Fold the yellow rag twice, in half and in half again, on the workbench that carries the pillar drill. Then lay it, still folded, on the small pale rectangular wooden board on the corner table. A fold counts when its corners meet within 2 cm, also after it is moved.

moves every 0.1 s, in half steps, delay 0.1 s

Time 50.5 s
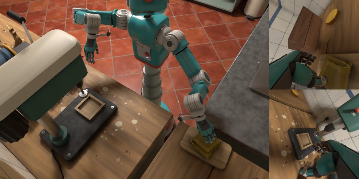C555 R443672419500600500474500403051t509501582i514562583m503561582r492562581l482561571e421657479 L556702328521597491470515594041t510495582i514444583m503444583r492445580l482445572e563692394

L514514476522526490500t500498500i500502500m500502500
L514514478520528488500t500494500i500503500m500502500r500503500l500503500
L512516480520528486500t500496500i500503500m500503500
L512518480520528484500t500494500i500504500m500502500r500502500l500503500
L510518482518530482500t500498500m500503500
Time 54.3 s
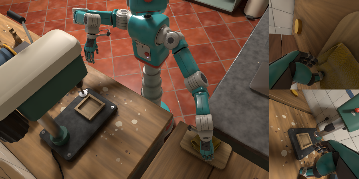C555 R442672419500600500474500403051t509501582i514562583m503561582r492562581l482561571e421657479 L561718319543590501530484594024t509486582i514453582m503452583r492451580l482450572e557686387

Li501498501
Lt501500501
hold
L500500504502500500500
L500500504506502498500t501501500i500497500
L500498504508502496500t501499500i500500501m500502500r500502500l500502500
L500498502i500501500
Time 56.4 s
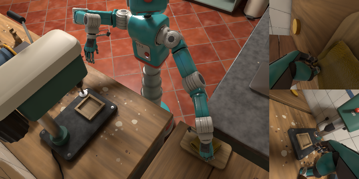C555 R442672419500600500474500403051t509501582i514562583m503561582r492562581l482561571e421657479 L561718317544589505531480593003t510473580i514460582m503459582r492463581l482462572e553683385

L500492504t500503501i500499500m500499500r500499500l500499500
L500490504t500505501i500497500m500498500r500495500l500495500
L500490502t500510501i500493500m500494500r500489500l500491500
L498490500498500502500t500508501i500496501m500497501r500493500l500494500
L498490500t500509501i500493501m500494501r500492500l500492500
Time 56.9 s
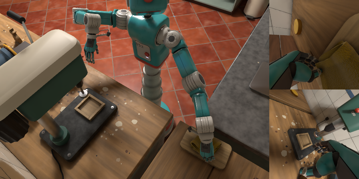C555 R443672419500600500474500403051t509501582i514562583m503561582r492562581l482561571e421657480 L561717317544590505531480593015t510480582i514456582m503456582r492457581l482456572e553682384

L498488502t500506500r500495500l500494500
L500484504m500496500
L502482506
L502478506498500500500
L502476506
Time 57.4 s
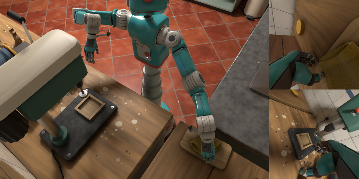C555 R443672419500600500474500403051t509501582i514562583m503561582r492562581l482561571e421657480 L561713316544590504531481593027t510487582i514450583m503450583r492451581l482449572e552681384

L504478506498500500500
L504478506496500502500
L502484506
L500492506
hold
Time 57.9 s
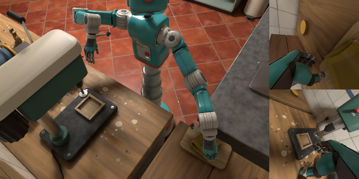C555 R443672419500600500474500403051t509501582i514562583m503561582r492562581l482561571e421657480 L562709316543590502531483594027t510487582i514450583m503450583r492451581l482449572e554680384

L500498506
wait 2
L494486504494486506500t500503501i500497500m500497500r500497500l500497500
L488476504488474514500t500506501i500495500m500495500r500494500l500494500
L484474504484468516500t500505500
L486476504484468516500t500504500i500496500m500497500r500496500
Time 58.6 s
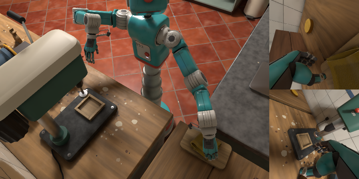C555 R443672419500600500474500403051t509501582i514562583m503561582r492562581l482561571e421657480 L560706316537593502520490597035t510491583i514447583m503447583r492447581l481445572e555681384

L486482504484470514500t500503500i500497500m500497500r500497500l501499500
L486490502482470514500t500504500i500495500m500495500r500496500l501497500
L486496502482470512500
L486496502480470510500t500504500i500496500m500496500r500496500l500497499
L486496500480470510500l500497499
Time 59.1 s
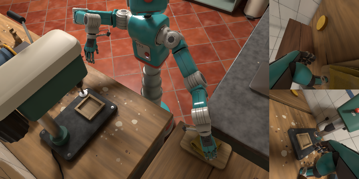C555 R443672419500600500474500403051t509501582i514562583m503561582r492562581l482561571e421657480 L556703315526596496493506600046t509496583i514441583m502441583r492441581l482441572e555684386

L486498500480470508500t500504500i500497500m500497500r500496500l499496498
L486498500480470508500
L486498500480470506500t501503500i500497500m500496500r500497500l500497499
L486496500480472504500
L484498500478472502500t500503500i500497500m500497500r500497500l500496498
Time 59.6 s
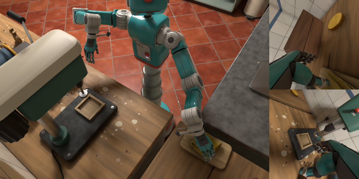C555 R443672419500600500474500403051t509501582i514562583m503561582r492562581l482561571e421657480 L552703314522596485466523591056t510502583i514436583m502436583r492436581l482437570e552688386

L486498500478472502500
L486498498480472500500t500503500i500498500m500498500r500497499l500498499
L486500498480472500500
L486500496480472498500i500498500m500498500r500498500l500498499
L486500496480472496500t500501500
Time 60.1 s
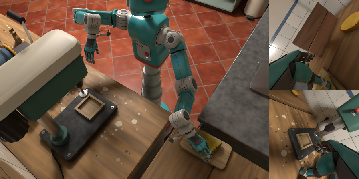C555 R442672419500600500474500403051t509501582i514562583m503561582r492562581l482561571e421657480 L549703312527592473444538574062t510506582i514434583m502433583r491432580l482434569e546690386

L488498496482474494500
L492498500488484496500
hold
hold
hold
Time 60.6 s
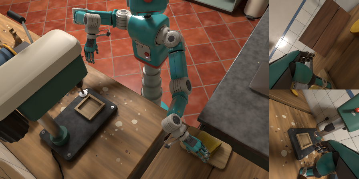C555 R442672419500600500474500403051t509501582i514562583m503561582r492562581l482561571e421657480 L546703310535588468435547560063t510506582i514432582m502432583r491431581l482433568e539689384

hold
L520498502500502500500t500496500i500504500m500503499r500504500l500502501
L542500501500504500500t500494501i500504501m500501500r500506500l500504502
L554502501500504500500t500496500i500504500m500504500r500503500
L554506501500504500500t500497500i500502500m500502500r500505500l500504502
L554510503t500490501i500505501m500504500
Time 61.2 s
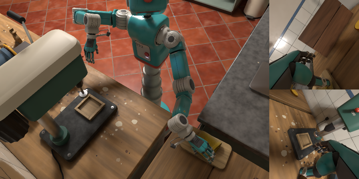C555 R442672419500600500474500403051t509501582i514562583m503561582r492562581l482561571e421657480 L553703310534588467437547562056t510501582i514436583m502434583r491436581l482436570e544689385

L550516507500502500500t500498500i500501500m500501500
L542522511t500491500i500505500m500503500
L530524513t500502499i500501499m500503500
L516516510t500496500i500501500
Lt500504500i500499500
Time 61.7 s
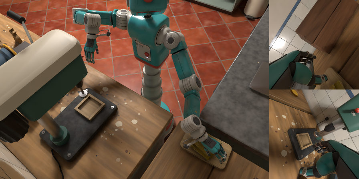C555 R443672419500600500474500403051t509501582i514562583m503561582r492562581l482561571e421657480 L565708310533588467438547563044t510494583i514441583m502439583r492440581l482439571e551691387

L500498504t500503500
hold
hold
L498500506
L496502508
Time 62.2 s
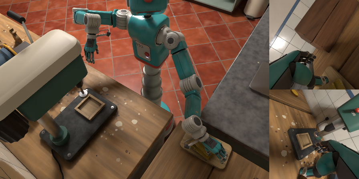C555 R443672419500600500474500403051t509501582i514562583m503561582r492562581l482561571e421657480 L566709311533588467438547563047t510497582i514441583m502440583r492440581l482439571e551691388

L494504510
L494506510
L496508508
L498508504
L500508504
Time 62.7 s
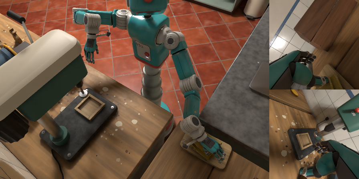C555 R443672419500600500474500403051t509501582i514562583m503561582r492562581l482561571e421657480 L564711312533588467438547563047t510498582i514441583m502440583r492440581l482439571e551692388

L500508504
L500508504
L500508504
L500506506
L500504506
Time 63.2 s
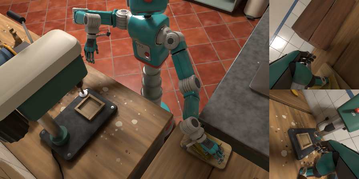C555 R443672419500600500474500403051t509501582i514562583m503561582r492562581l482561571e421657480 L564714311533588467438547563047t510497582i514441583m502440583r492440581l482439571e551693388

L500504504
L500506504
L500506504
hold
L500498504t501502500
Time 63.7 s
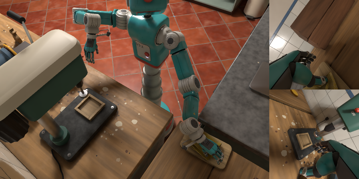C555 R442672419500600500474500403051t509501582i514562583m503561582r492562581l482561571e421657480 L564715312533588467438547563046t509496582i514441583m502440583r492440581l482439571e550693388

L502500504t501503499
hold
Lt501504499
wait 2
L502500502t501504500
L502496500
L500486502
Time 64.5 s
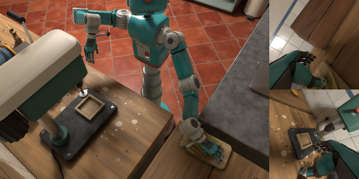C555 R442672419500600500474500403051t509501582i514562583m503561582r492562581l482561571e421657479 L564715312533588467438547563047t510497581i514441583m502440583r492440581l482439571e550693388

L500476504t501506500i500497500m500498500r500498500l500498499
L494464508500500502500
L486456514t500506500i500495500m500495500r500495500l500496498
L476454520500500502500t500502501
L467454525502500502500t499502500i500496500m500494500r500494500l499495498
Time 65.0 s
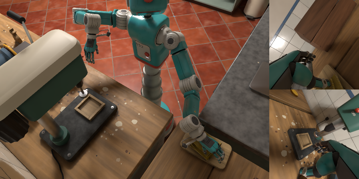C555 R443672419500600500474500403051t509501582i514562583m503561582r492562581l482561571e421657479 L563709312532589467437546563057t510504582i514437583m502438583r491437581l482438571e551692388

L457460527504500504500i500497500l499495498
L451468527504500504500t500502499i500496499m500496500r500496500l499495497
L449476527504500504500
L453484525504500504500
L472492517t500501500l500498499
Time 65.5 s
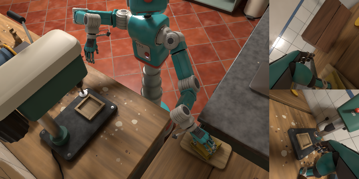C555 R442672419500600500474500403051t509501582i514562583m503561582r492562581l482561571e421657479 L551699319529591470436542564063t510507581i514431582m502431583r491430581l482433569e548693388

L490496510
hold
hold
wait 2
L500498502
L502498500
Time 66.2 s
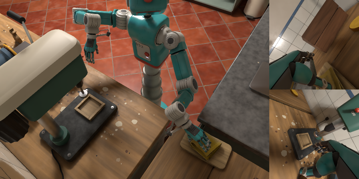C555 R442672419500600500474500403051t509501582i514562583m503561582r492562581l482561571e421657480 L548699320529591471436541565063t510508581i514430582m502431583r491430581l481431568e548694388

hold
hold
hold
hold
hold
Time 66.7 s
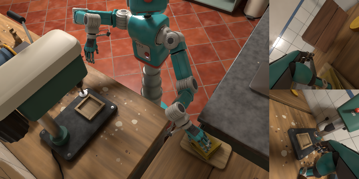C555 R442672419500600500474500403051t509501582i514562583m503561582r492562581l482561571e421657480 L548699320529591471436541565063t510508581i514430582m502431583r491430581l481431568e548693388

hold
hold
hold
hold
hold
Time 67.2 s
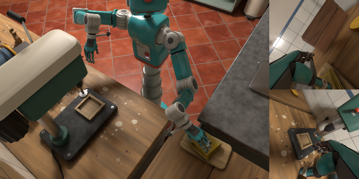C555 R442672419500600500474500403051t509501582i514562583m503561582r492562581l482561571e421657480 L548699320529591471436541565063t510508581i514430582m502431583r491430581l481431568e548693388

done
